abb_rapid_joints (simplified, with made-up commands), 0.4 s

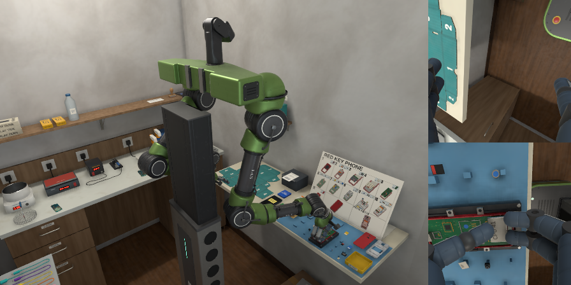R joints 19 -22 110 16 -49 151, 375 -305 937, 2 -4 -100, -100 -4 -2, 10, tips 0 -14 129, 12 13 131, -12 13 131. L joints 8 -56 137 0 -94 0, 159 229 1011, 45 7 -89, -88 -12 -45, 126, tips 0 75 145, 12 -74 147, -12 -74 147. Torso joints 831. Base. Camera -587 -930 1931, 49 77 -41, 83 -56 -6
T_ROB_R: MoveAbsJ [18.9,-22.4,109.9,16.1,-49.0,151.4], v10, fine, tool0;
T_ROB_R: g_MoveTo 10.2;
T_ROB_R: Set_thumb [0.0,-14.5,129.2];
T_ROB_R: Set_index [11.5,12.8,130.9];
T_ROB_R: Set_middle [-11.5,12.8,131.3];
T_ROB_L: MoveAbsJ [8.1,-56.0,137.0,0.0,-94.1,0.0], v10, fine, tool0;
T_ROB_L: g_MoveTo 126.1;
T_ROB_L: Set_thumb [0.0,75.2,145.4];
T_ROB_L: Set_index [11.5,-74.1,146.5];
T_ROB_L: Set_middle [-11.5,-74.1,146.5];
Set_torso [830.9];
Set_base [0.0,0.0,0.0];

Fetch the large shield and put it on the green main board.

T_ROB_R: MoveAbsJ [19.2,-22.4,109.9,16.4,-49.1,151.0], v20, fine, tool0;
T_ROB_R: g_MoveTo 0.0;
T_ROB_R: Set_thumb [0.0,-10.5,127.2];
T_ROB_R: Set_index [11.5,8.9,128.9];
T_ROB_R: Set_middle [-11.5,10.8,130.7];
T_ROB_L: MoveAbsJ [6.3,-56.1,137.1,0.3,-94.1,1.8], v20, fine, tool0;
Set_base [0.6,0.7,0.0];
